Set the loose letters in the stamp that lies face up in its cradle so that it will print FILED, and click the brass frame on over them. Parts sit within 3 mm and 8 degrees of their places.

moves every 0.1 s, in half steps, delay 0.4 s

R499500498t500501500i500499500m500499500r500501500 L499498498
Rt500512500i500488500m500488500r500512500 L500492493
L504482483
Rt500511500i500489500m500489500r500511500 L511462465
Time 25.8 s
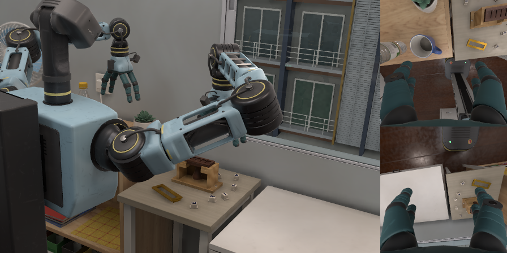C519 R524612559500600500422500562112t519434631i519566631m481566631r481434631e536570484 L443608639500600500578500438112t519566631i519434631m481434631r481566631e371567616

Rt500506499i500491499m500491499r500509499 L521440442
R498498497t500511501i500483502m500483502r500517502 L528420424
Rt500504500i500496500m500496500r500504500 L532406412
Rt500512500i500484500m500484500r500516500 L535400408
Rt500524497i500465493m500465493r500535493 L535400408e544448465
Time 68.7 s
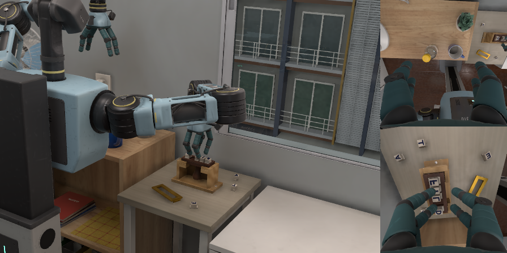C519 R511654627500600500438500421028t518478631i519522631m481521631r481479631e528590553 L420577669500600500588500452112t519566631i519434631m481434631r481566631e351551653

R489590409498572501500
R492588434498556501500
R494574459498538501500
R497556477498524501500
R498532490
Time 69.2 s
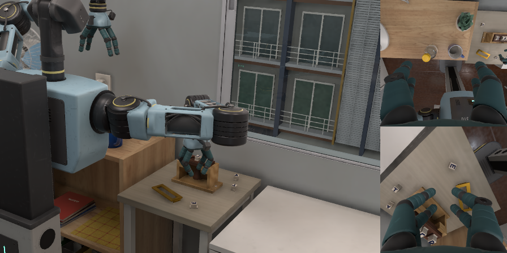C519 R509663603500600501406501465028t518478631i519522631m481521631r481479631e526597529 L420577669500600500588500452112t519566631i519434631m481434631r481566631e351551653

R498516496500506500500
hold
hold
hold
R499508498500506500500
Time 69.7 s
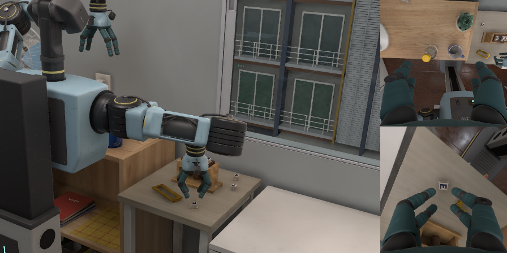C519 R508677594500600500400500492028t518478631i519522631m481521631r481479631e524601522 L420577669500600500588500452112t519566631i519434631m481434631r481566631e351551653

R500518500502510499500
R500528500502510499500
R500532500
R500524500
hold
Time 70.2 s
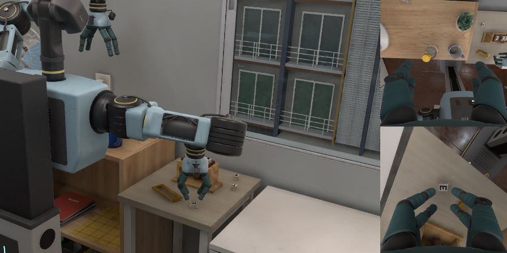C519 R509678594500600500400500494028t518478631i519522631m481521631r481479631e524601523 L420577669500600500588500452112t519566631i519434631m481434631r481566631e351551653

hold
R497502499
hold
hold
Rt500505500i500494500m500496501r500504501
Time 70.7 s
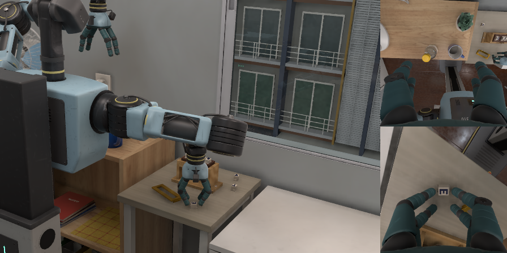C519 R509683594500600500400500498028t518478631i519522631m481521631r481479631e525601524 L420577669500600500588500452112t519566631i519434631m481434631r481566631e351551653

R499498498
Rt500505500i500494500m500496500r500504500
Rt500505500i500494500m500495500r500506500
Rt500502500i500496499m500496499r500504499
Rt500506498i500489496m500490497r500510497
Rt500510495i500483492m500484493r500515493
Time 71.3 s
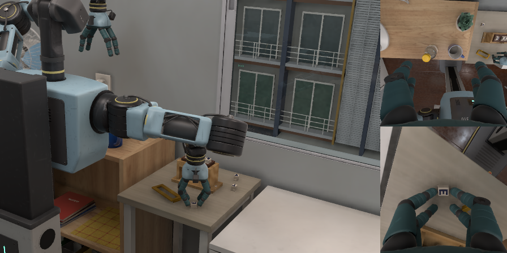C519 R509683594500600500400500498021t518481631i519519631m481519631r481481631e525601524 L420577669500600500588500452112t519566631i519434631m481434631r481566631e351551653

Rt500512494i500481491m500483492r500517492
R497496499t500513495i500480491m500487494r500513494
R496486502500498500500
R495472509500492500500
R492448529499478498500e511486526
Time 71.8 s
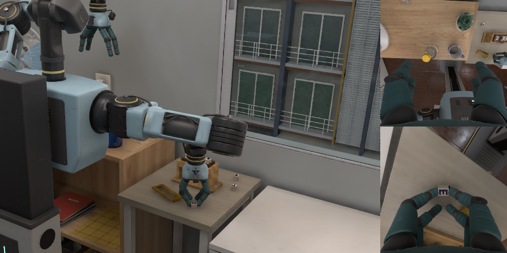C519 R509683594500600500400500498014t518485631i519515631m481509629r481491629e525601524 L420577669500600500588500452112t519566631i519434631m481434631r481566631e351551653

R491428553499462498500e517478547
R488414576500446500500e517466573
R486412592498434501500
R483416600498426501500
R482420604500422500500
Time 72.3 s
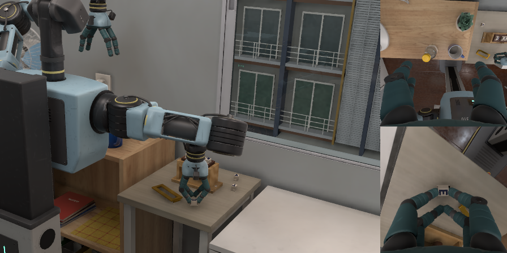C519 R509680595500600500400500494013t518485630i519515631m481506628r481494628e525601524 L420577669500600500588500452112t519566631i519434631m481434631r481566631e351551653

R481428607500420500500
R483434611500422500500e494462608
R486444614500428500500e486464614
R487454611502436499500
R490474591502452499500
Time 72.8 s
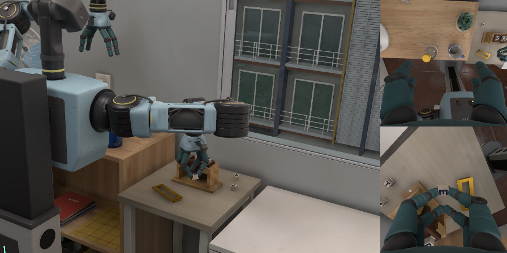C519 R506664613500600499411500453013t518485630i519515631m481506628r481494628e529594541 L420577669500600500588500452112t519566631i519434631m481434631r481566631e351551653

R492492566502468499500
R495506536502482499500
R499510518502490499500
hold
hold
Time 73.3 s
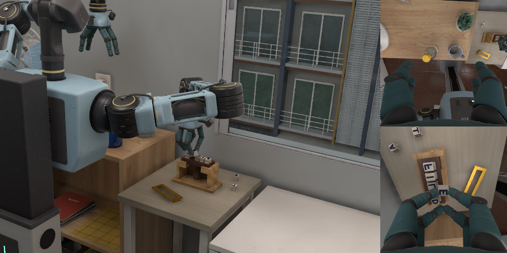C519 R504653634500600499442499418013t518485630i519515631m481506628r481494628e526588562 L420577669500600500588500452112t519566631i519434631m481434631r481566631e351551653

hold
R497500499
hold
hold
R498506496
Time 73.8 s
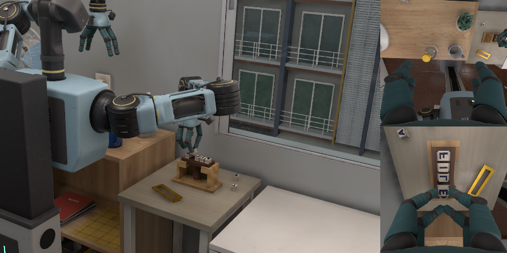C519 R504655639501600499450500414013t518485630i519515631m481506628r481494628e525588567 L420577669500600500588500452112t519566631i519434631m481434631r481566631e351551653

R498514496
R498522496
R498524496
R498522496
R497520497
R497518499
R497514499
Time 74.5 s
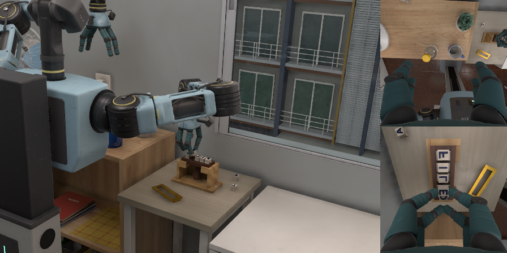C519 R504657639501600499449500414013t518485630i519515631m481506628r481494628e525589567 L420577669500600500588500452112t519566631i519434631m481434631r481566631e351551653

R499510498
hold
hold
hold
R499502498t500510497i500485495m500493497r500507497
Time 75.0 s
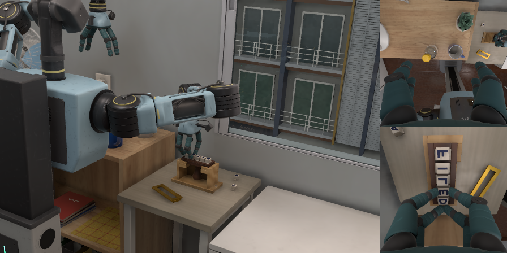C519 R503661639501600499449500414013t518485630i519514631m481506628r481494628e525590567 L420577669500600500588500452112t519566631i519434631m481434631r481566631e351551653

R497500499t500503499i500495498m500497499r500502499
R497498499t500499500i500501500m500501500r500499500
Rt500497500i500503500m500503500r500497500
R499496498t500495500i500505500m500505500r500495500
R499494498t500482500i500518500m500520502r500480502
R498482496t500479500i500523500m500526503r500474503
R495470493500504500500t500485500i500517500m500523502r500477502
R482462473500508500500t500494500i500508500m500515501r500485501
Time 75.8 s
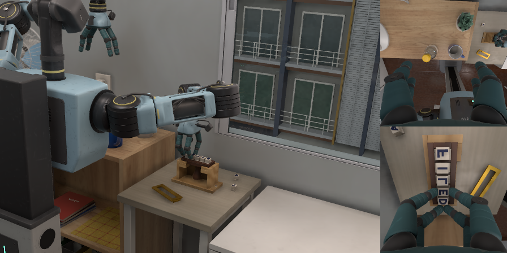C519 R503661639501600499449500414017t518483631i519516631m481507628r481492628e525591567 L420577669500600500588500452112t519566631i519434631m481434631r481566631e351551653

R467464445500514500500
R446490410501524502500
R431520384501534502500m500502500e514504427
R426560377501542502500
R429588384499544503500
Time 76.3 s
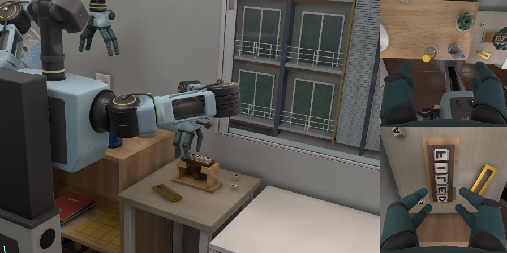C519 R503657638501600500448500415058t518463631i519537631m481533631r481467631e525589566 L420577669500600500588500452112t519566631i519434631m481434631r481566631e351551653

R442604411499538503500
R459602437499530503500
R474584463499520503500
R485560480
R492536490500506500500
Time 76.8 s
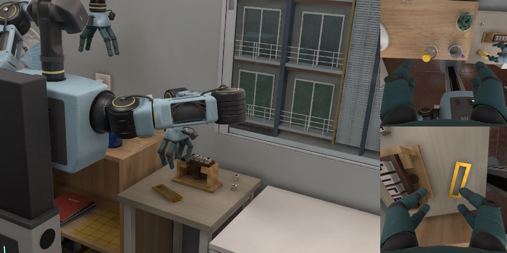C519 R491662618501600501431501428058t518463631i519537631m481536631r481464631e528591553 L420577669500600500588500452112t519566631i519434631m481434631r481566631e351551653

hold
hold
hold
hold
R499508498
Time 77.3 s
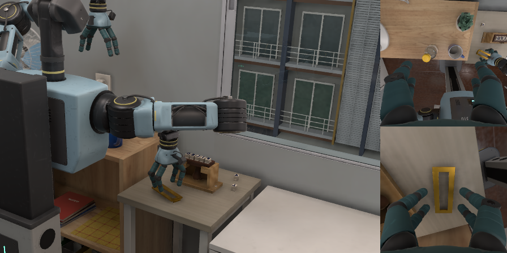C519 R486678610499600500421500438058t518463631i519537631m481537631r481464631e529597552 L420577669500600500588500452112t519566631i519434631m481434631r481566631e351551653

R500518500
R500530500
R500532500
R499526498
hold
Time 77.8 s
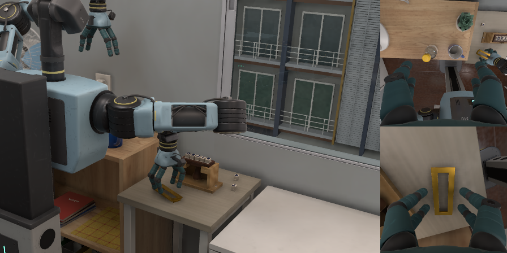C519 R486679610500600500421500439058t518463631i519537631m481537631r481464631e529598552 L420577669500600500588500452112t519566631i519434631m481434631r481566631e351551653

R497506499500500500500
hold
hold
hold
R499498498t500511500i500489500m500489500r500510500
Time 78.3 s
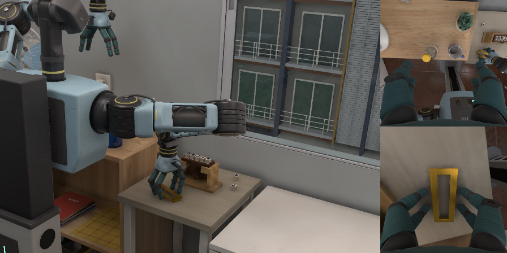C519 R486684610500600500421500439058t518463631i519537631m481537631r481464631e528599554 L420577669500600500588500452112t519566631i519434631m481434631r481566631e351551653

Rt500509499i500486498m500486498r500514498
Rt500522494i500467490m500467490r500533490
Rt500533486i500453475m500453475r500547475
Rt500535484i500451470m500451470r500550470
Rt500533485
R497490499
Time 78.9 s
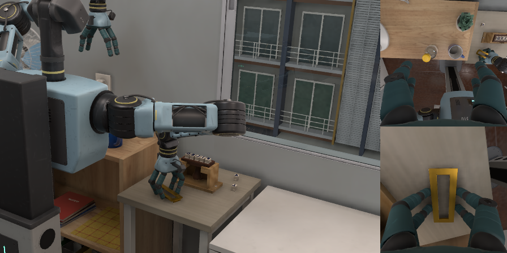C519 R486684610500600500421500439043t518470631i519529631m481529631r481471631e528600554 L420577669500600500588500452112t519566631i519434631m481434631r481566631e351551653

R497476499m500451470
R500448500500496500500t501532486
R503412503500488500500e500466483
R518386517499480498500e500456483
R539374536499472498500e499450487
R562382557500466500500
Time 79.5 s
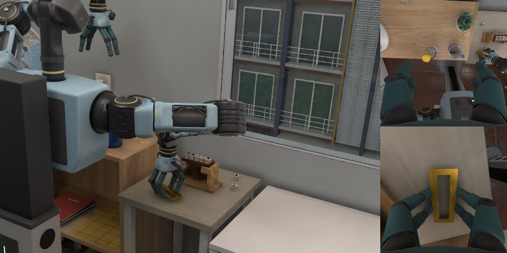C519 R486683610500600500421500439039t518473629i519528630m481528630r481473630e528599554 L420577669500600500588500452112t519566631i519434631m481434631r481566631e351551653

R583398576500462500500
R595422589500462500500
R601448593500464500500
R591476584500472500500
R569500563502480499500
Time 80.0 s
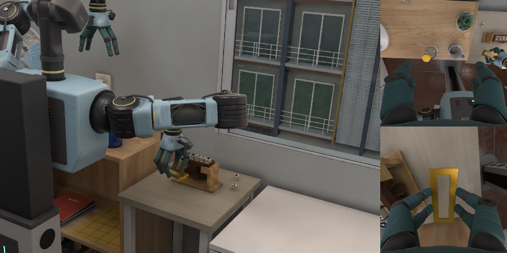C519 R491664615500600500430500429039t519473629i519528630m481528630r481473630e528592550 L420577669500600500588500452112t519566631i519434631m481434631r481566631e351551653

R544514540501488497500
R524518521
R510516509
R503510503
hold
